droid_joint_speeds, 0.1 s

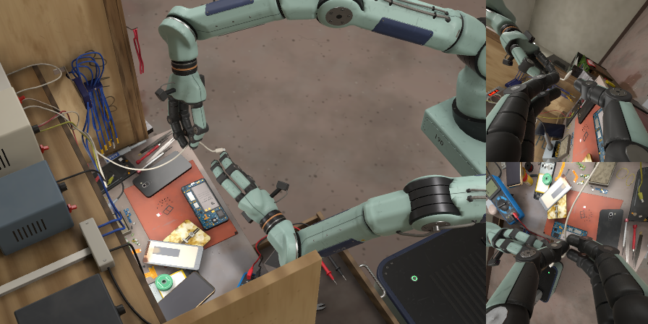R joints 11 53 -30 51 6 88 14, 741 -441 198, 18 38 -91, 25 -91 -33, 0, tips 0 -9 178, 15 9 179, -15 10 179. L joints -22 93 -6 54 89 78 -137, 687 -362 150, 13 -99 10, -53 -16 -83, 24, tips 0 24 177, 15 -22 178, -15 -22 178. Torso joints 532. Camera 1133 664 1650, -26 -54 -80, -88 47 -3

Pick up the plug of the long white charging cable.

[0.01, 0.01, 0.00, -0.02, 0.00, 0.02, 0.00, 1.00, 0.000, 0.000, 0.000, 0.000, 0.000, 0.000, 0.000, 0.000, 0.000, -0.05, 0.25, -0.03, -0.52, -0.10, -0.02, 0.22, 0.84, 0.000, -0.013, -0.001, 0.000, 0.000, 0.000, 0.000, 0.000, 0.000, -0.001]
